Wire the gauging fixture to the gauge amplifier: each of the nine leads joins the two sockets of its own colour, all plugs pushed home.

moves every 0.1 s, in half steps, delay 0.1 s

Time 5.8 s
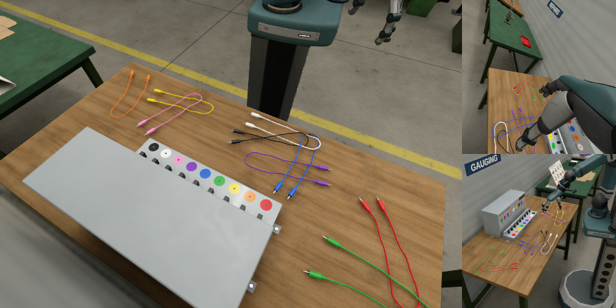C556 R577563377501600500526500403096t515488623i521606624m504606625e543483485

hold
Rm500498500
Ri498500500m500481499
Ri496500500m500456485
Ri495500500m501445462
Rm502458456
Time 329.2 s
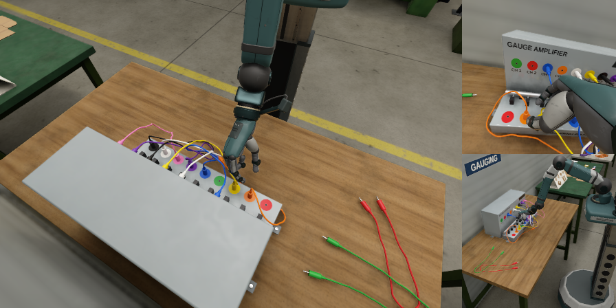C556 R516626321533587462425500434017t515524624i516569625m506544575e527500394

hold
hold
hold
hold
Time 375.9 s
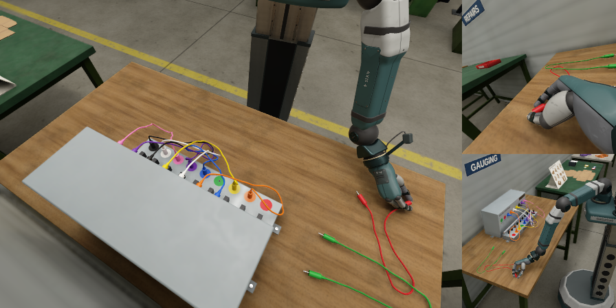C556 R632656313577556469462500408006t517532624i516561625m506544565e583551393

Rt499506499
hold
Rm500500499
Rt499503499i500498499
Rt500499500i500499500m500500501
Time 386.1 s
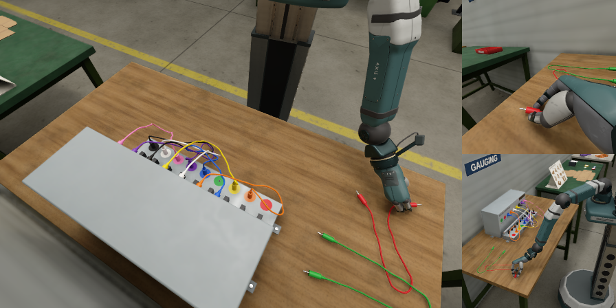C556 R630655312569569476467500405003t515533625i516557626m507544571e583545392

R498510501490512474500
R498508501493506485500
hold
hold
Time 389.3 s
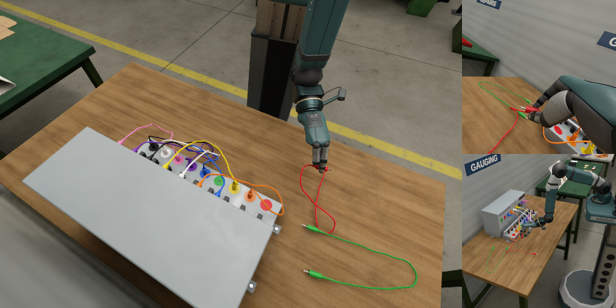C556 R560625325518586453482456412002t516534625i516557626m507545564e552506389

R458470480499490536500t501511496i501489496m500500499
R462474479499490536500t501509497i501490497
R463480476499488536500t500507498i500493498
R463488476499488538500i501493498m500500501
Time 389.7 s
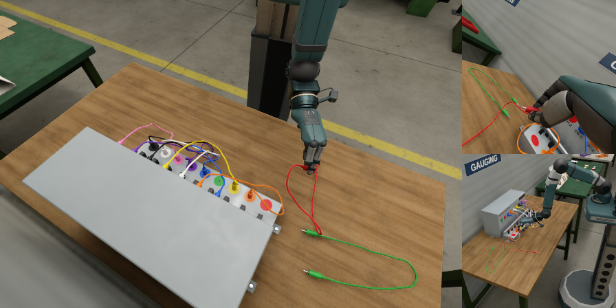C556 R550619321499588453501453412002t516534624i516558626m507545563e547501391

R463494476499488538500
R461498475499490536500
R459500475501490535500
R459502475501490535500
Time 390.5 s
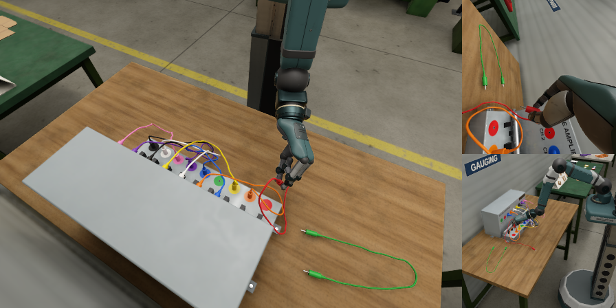C556 R533618310462578450538464415003t516534624i516558626m507545564e541502391

R479536488503486537500t500508498i501492498
R487546493503486535500
R496554499501486531500t500507498m500499501
R500554500502488525500i501492497
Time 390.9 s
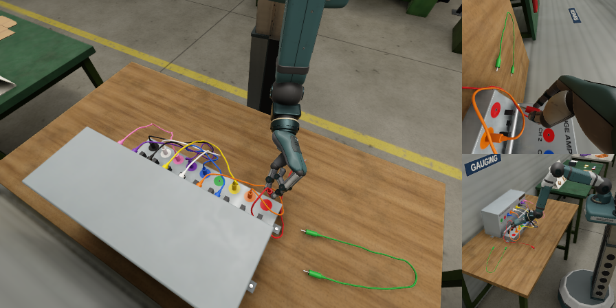C556 R529626308449568447554478419002t515534624i516558627m507545564e540509388

R503546501501492516500
R503532501501496508500
R500516500
R500506500
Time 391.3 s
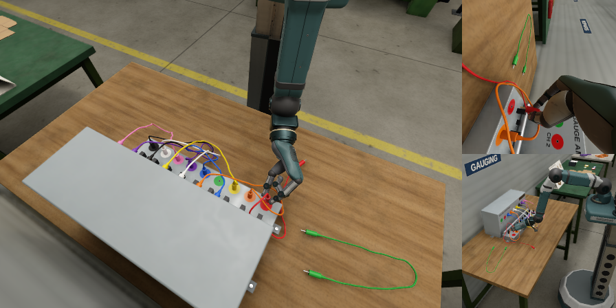C556 R529634308445562445561484422002t515534624i516557626m507544565e540518386

R500502500500500500500
hold
hold
hold
R501504502490496509500
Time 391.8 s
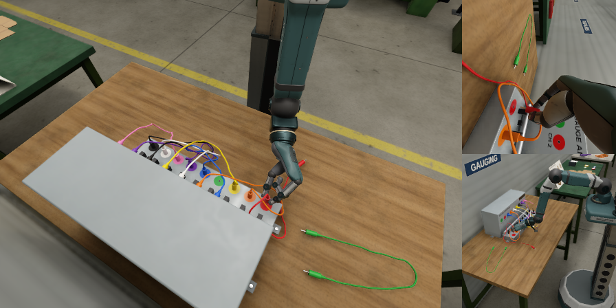C556 R529634308445562445561484422002t515534624i516557626m507544565e540519386

R503510503482494516500
R503514503477492520500t500508498i501493498
R503510501477494520500i501494498
R501508502485496513500
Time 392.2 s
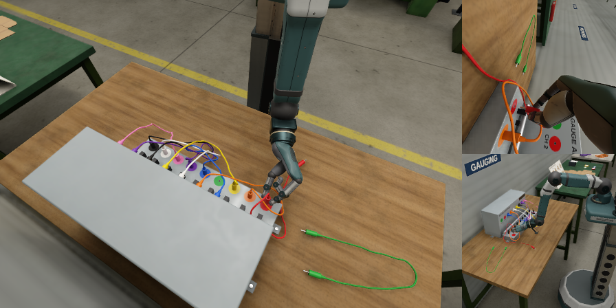C556 R529636308442551437565482426002t515534624i516557626m507544565e541525385

Rt500507498
Ri501493498
hold
hold
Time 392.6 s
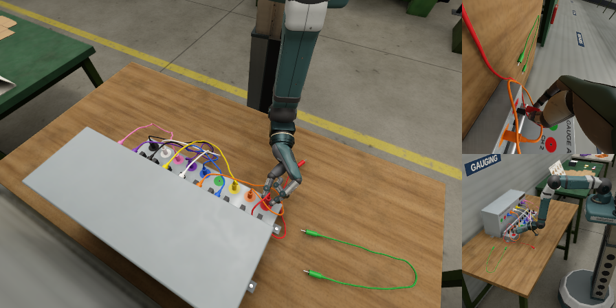C556 R529636308440543433567481428002t515534624i516558626m507544565e541529384

R500502500502500499500
R500504500506500498500
R500506500
R500508500
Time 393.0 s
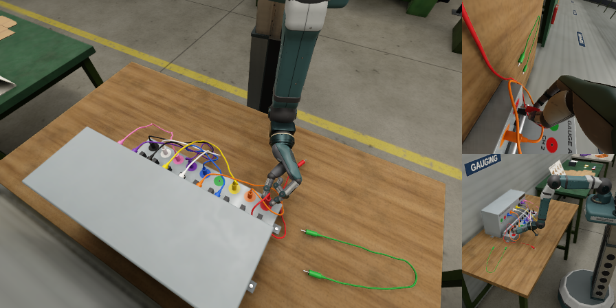C556 R529637308440545433567482428002t516534624i516558626m507544565e541529384

R501510502
R500510500
hold
hold
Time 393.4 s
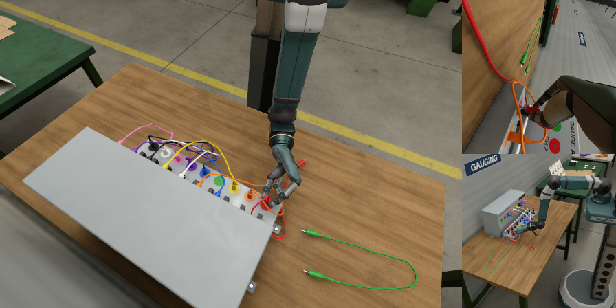C556 R529639308440546434567483428002t515534624i516558626m507544565e541530384

Rt501508498i501491498
Rt501509497i501490497m500500499
Rt501511497i502487496m500501499
R499506503t502514496i503485495m500501498
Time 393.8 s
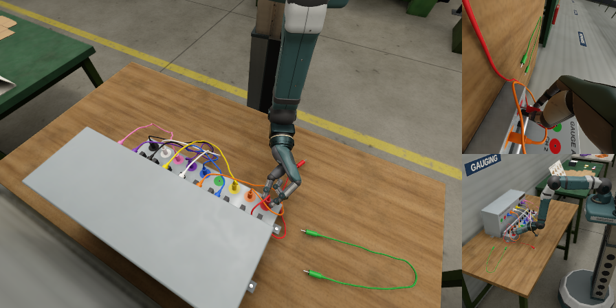C556 R529639308440545434567483428002t515535624i516558627m507544565e541530384

R499508503t502515495i503484494
hold
R498508501502500499500
hold
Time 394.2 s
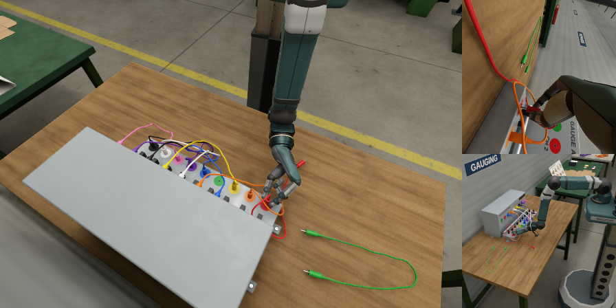C556 R529639308440545434567482428001t515536624i516558626m507545563e541531384

R498506501
hold
R500500500t503513496m500500499
R498492501
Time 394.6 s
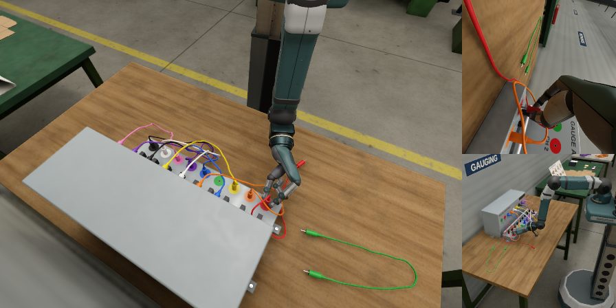C556 R529639308440545434567482428001t514536624i516558626m507545563e541531384

R499492503t502512496i502485495
R499492504t501511497i501487496
R501498504t501507498i501492497
R500504500t501505498i501493498m500500501
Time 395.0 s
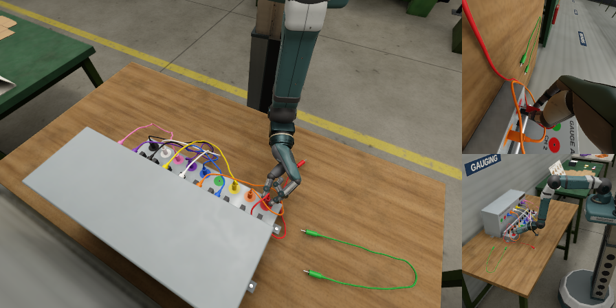C556 R529638308440546434567483428001t516535624i516558626m507545563e541529384

R500510500t501506498m499499502
R500510500
Rm500500502
Rt501508498i502491497m500500501
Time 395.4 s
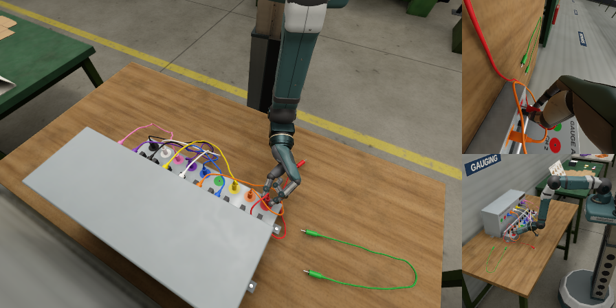C556 R529639308440546434567483428002t516534624i516558626m506544564e541530384

Rt501509498i501490497
Rt502510497i502489496m500500499
Rt502512496i502488496m500501498
R500498500t502513496i502486496
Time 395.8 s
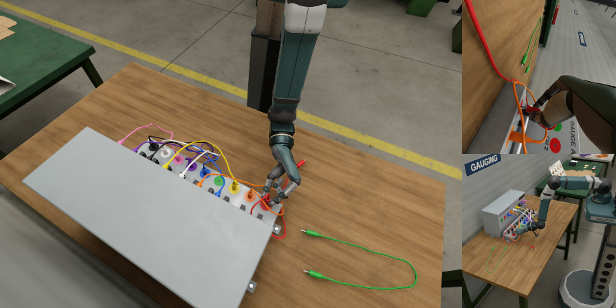C556 R529639308440546434567483428002t515535624i516558626m506544565e541530384

R500492500500500500500
R499492498495498506500t501510497i502488496
R499496498488498510500t500507498i501492497
R499502498t500506499i501493498m500499501
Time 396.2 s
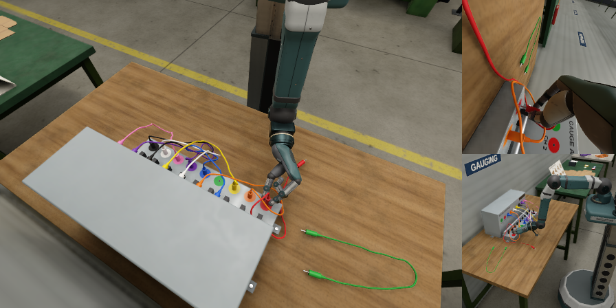C556 R529638308440544433567483428002t516535624i516557627m506545563e541530384

R500508500497500503500t500506498m500499502
R500508500i501493498
R500508500
R500506500
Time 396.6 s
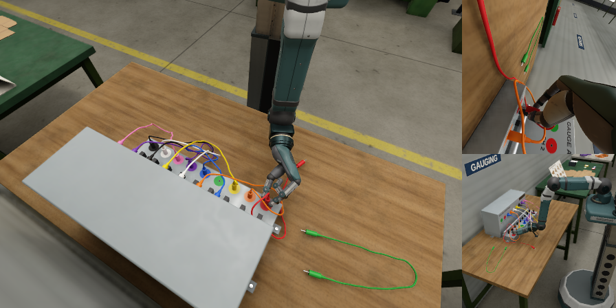C556 R529639308439540431569482429002t516534624i516558627m506544565e541533384

hold
Rt501507498m500500501
Rt501508498i501491497
Rt502511497i502489496m500500499
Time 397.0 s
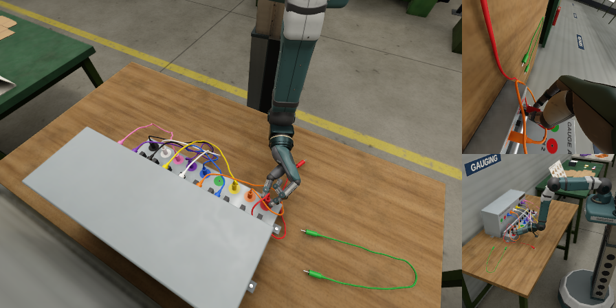C556 R529639308439539431569482429002t515534624i516558626m506544566e541534384

R500506500t502513496i502486495
R500508500t502515495i503485494m500501498
Ri503484494m500501498
Rt503515495
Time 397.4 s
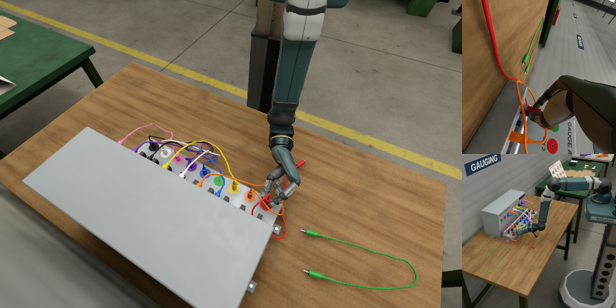C556 R529639308439539431569482430001t514535624i516558626m506545564e541534384

hold
hold
R498504501508502493500
R497500499517504486500
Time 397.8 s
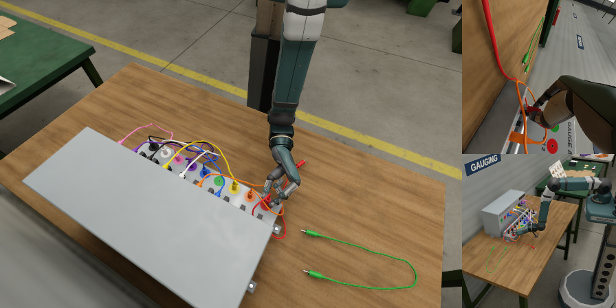C556 R529639308439539431569482429001t514535624i516558626m507545563e541534384

R497498499522504483500
R497498499522506483500
R497500499522506483500
R497500499522508483500
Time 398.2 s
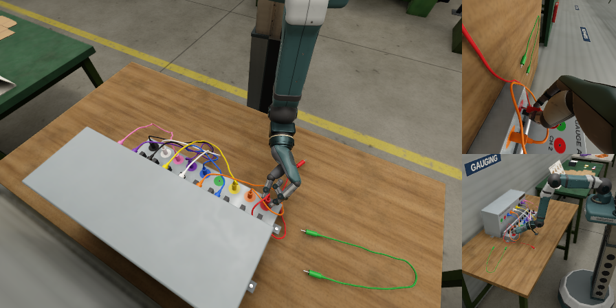C556 R529639308442555439564484425001t515535624i516558626m507545563e541527384

R497500499522508483500
R500500500520508483500
R500502500513506488500
hold
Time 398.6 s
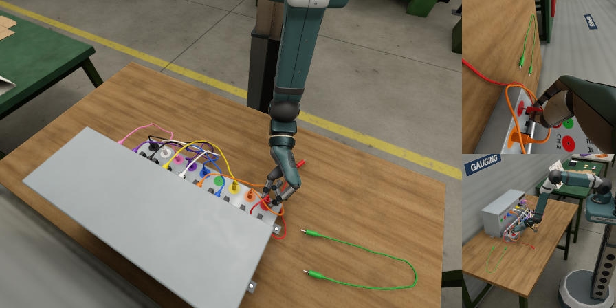C556 R529639308447569450558487420001t515535624i516558626m507545563e540521385

hold
hold
R501502502
R501500504
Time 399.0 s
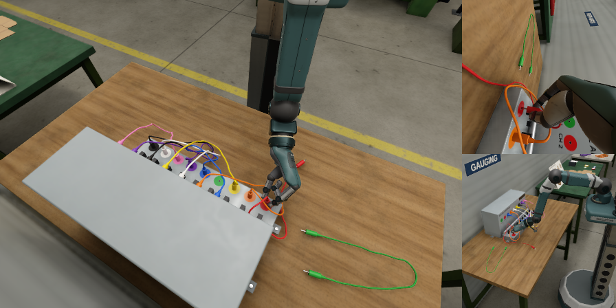C556 R529639307447570452557487419001t515535624i516558626m507545563e540520385

hold
R502500506
R501504504
R501506504
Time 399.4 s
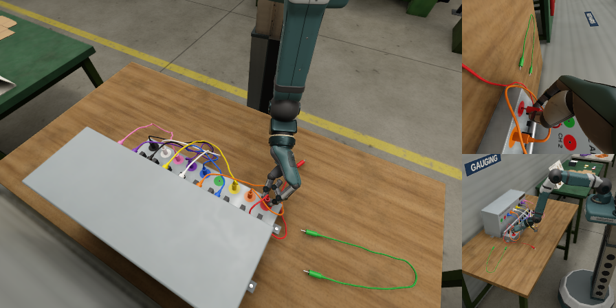C556 R529638308447570452557487419002t515535624i516558626m507545563e540520386

Rt504515495
hold
hold
R501502502
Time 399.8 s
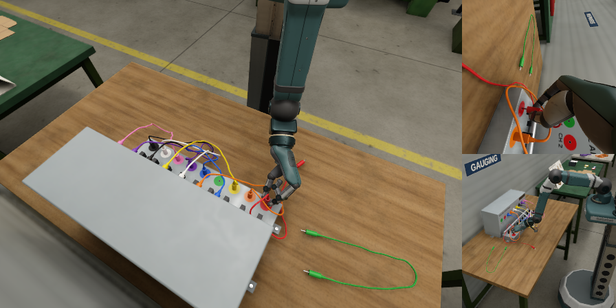C556 R529639308447570451558487419001t515535624i516558626m507545563e540520385

R501502502501500502500
R501502502494496508500
R503504503488492516500
R503504501490494514500
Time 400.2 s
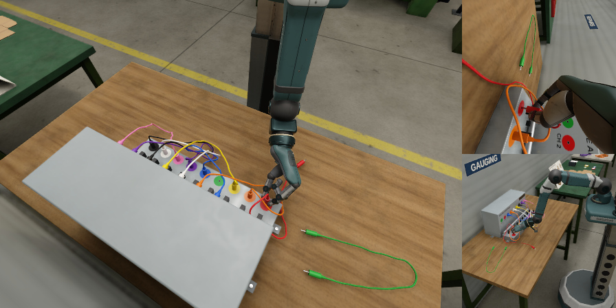C556 R529638308446566449560487421002t516535624i516558626m507545563e540520385

R501502497
R499502496
R499502496500500500500
R499506498
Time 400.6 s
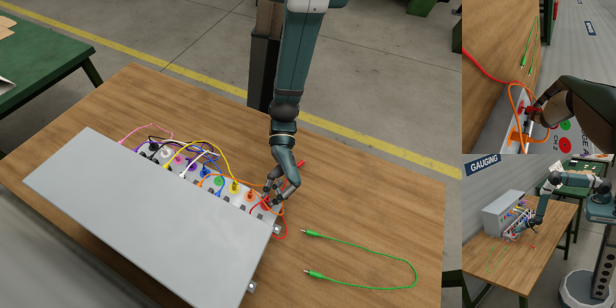C556 R529639308444562445562487422002t516535624i516557626m507545563e540523385

R501508497
Rt503513496i502486495
Rt503515495i502485494
hold
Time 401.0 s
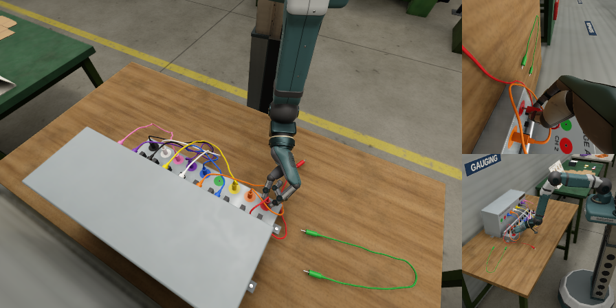C556 R529639308444562445562487423002t515535624i516557626m507545563e540523385

Rt504515495i502485495
Rt504517494i503483494
R501502502t504518493i503481493
Rt505519493
R501506502
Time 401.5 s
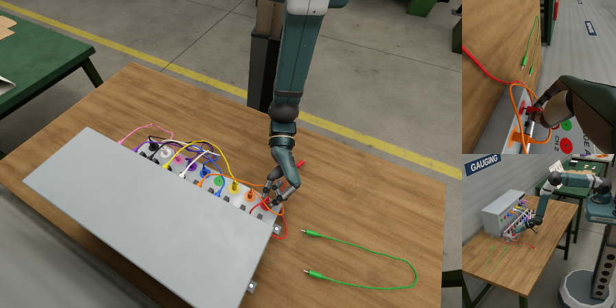C556 R529639308444562445562487423001t515535624i516558626m507545563e540523385

R501508502
R501512504
R501516504
hold
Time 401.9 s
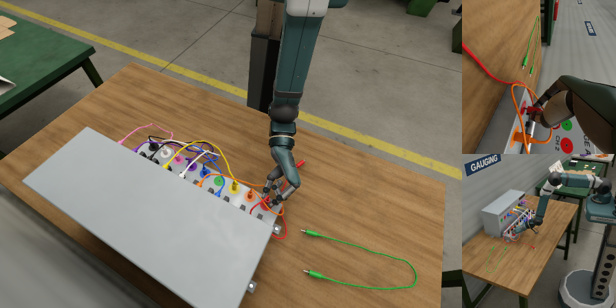C556 R529640308444562445562487423001t515536624i516558626m507545563e540524385

hold
hold
R497500497513506489500t503509498i502490497
R496492493525510480500t499500500i500499500
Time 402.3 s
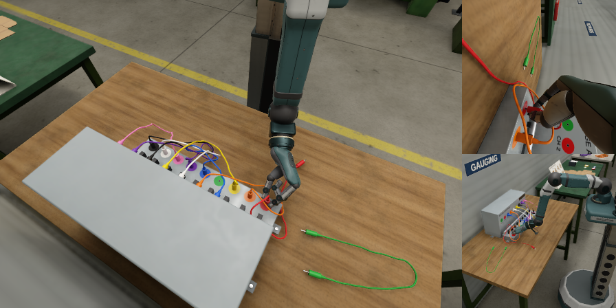C556 R529641308444562445562487422001t515536624i516558626m507545563e540525385

R496490493531514478500t500498500i500502500
R496488493529514478500t500498500i500502500
R495486491529516478500
R497486490527516479500
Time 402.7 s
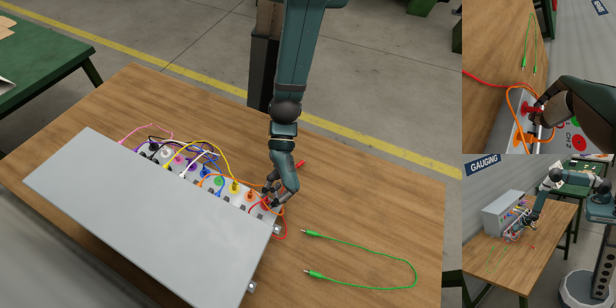C556 R528640308451580465552495415005t515533624i516560627m507545563e540518386

R498492494517510486500
hold
hold
R500498500500500500500t500505500i501492499m500498511
Ri501491499
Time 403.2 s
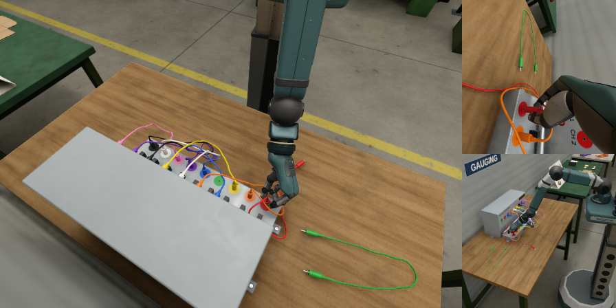C556 R528639307456586476547500412005t515533624i516560626m507545563e539515387

R500500500t500501500i501495499
Rt501512496i502486494m500500502
Rt503525490i505475488m500500497
Rt504534484i507468482
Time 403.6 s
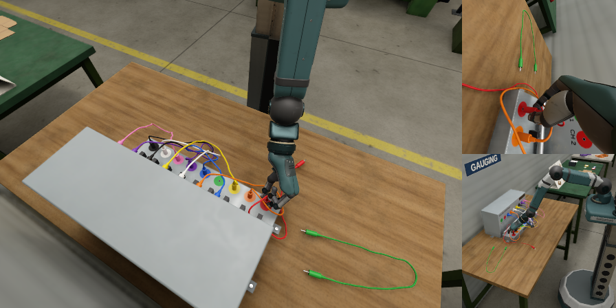C556 R528639307456587476547500412002t515533625i516557626m507543574e539515387

Rm500500497
R501504502t504533484i507468482m500500497
R499508504i507468483m500500497
R501514508t504532485m500500497
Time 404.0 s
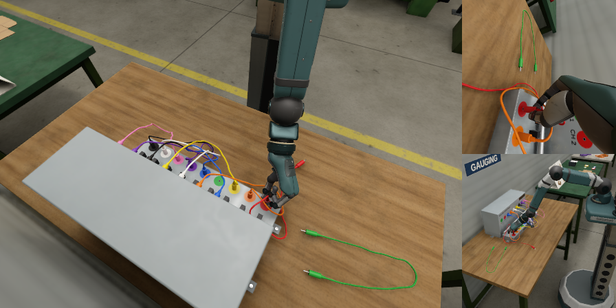C556 R528639307456586476547500412000t515535624i516556626m507543570e539515387

R501520508
R501524510i507467482m500500497
R499526511
R497528511
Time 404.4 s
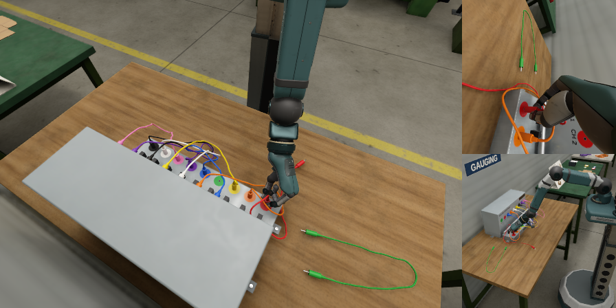C556 R528639308456586475547498412000t514536624i516557626m507543567e539516387

R495530510m500501498
R496530508
R495528504
hold
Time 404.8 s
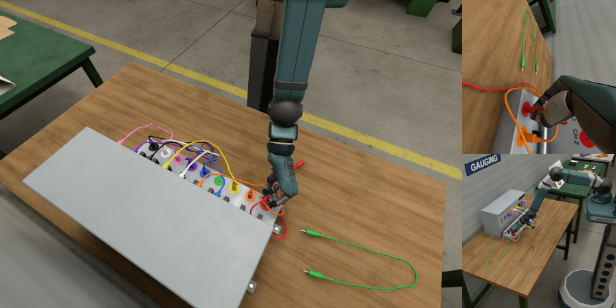C556 R528641308456586475547498412000t513537624i516557626m507544564e539517386

R495524506
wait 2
R495520506
R495518506
R494522508
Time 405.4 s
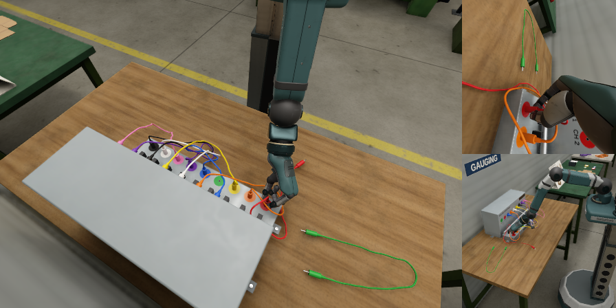C556 R528641308456586475547498412000t513537624i516557626m507545564e539517386

R495526510
R494526508
R493526504
R495526504
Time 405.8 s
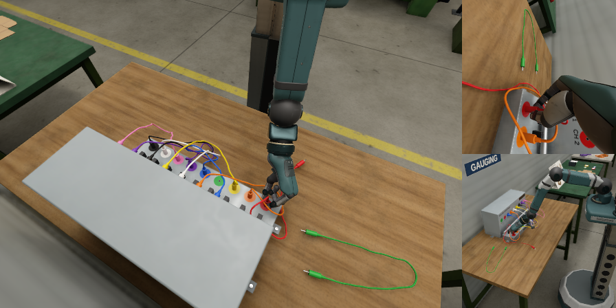C556 R528641308455586475547498412000t513537623i516557626m507545564e539517386

R497526503
hold
hold
R499512503t502516494i503482493
R498502501t500499500i500499500
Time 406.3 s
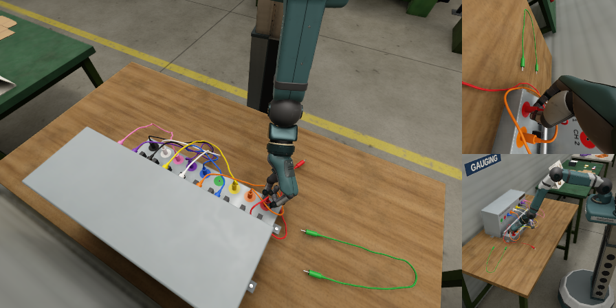C556 R528641307456586475547498412000t513536624i516557626m507545564e539517386

R498500501t500498500i500502500
R501500502t500497500i500504500
R503494503t500494500i499508499m500500502
R511486507500498500500t501498500i500502499m500499505
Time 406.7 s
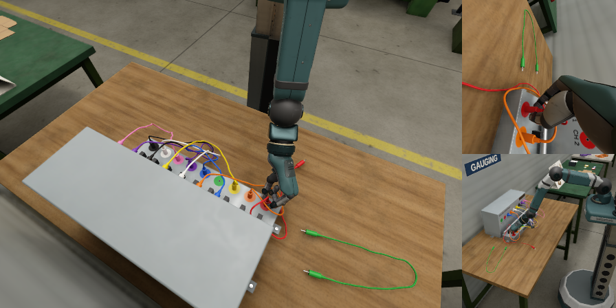C556 R528640308456586476547500412004t513534624i516560626m507545564e539516386

R519474513500496500500t501492500i499508499m500500504
R521466519t501494500m500500504
R515452527500498500500i500505500m499501504
R509444535500498500500
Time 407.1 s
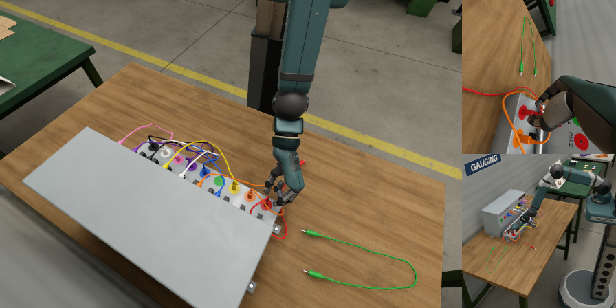C556 R531637309456586475548500412012t514528624i515566625m507544568e541511388

R507446536
R505458528m500500502
R501476516t501500501
Rm500500502
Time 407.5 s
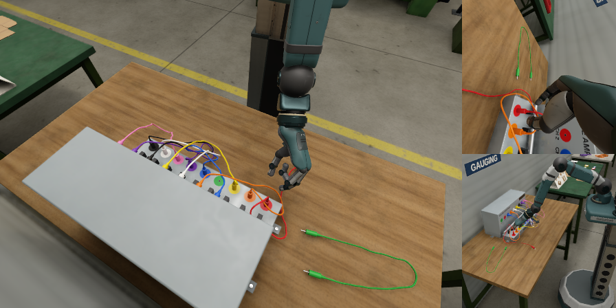C556 R533625317456586475549499413018t514525624i515570625m506545571e542499392

hold
Rm500500501
Rm500499501
hold
R504502505501500497500t500505499i500497500
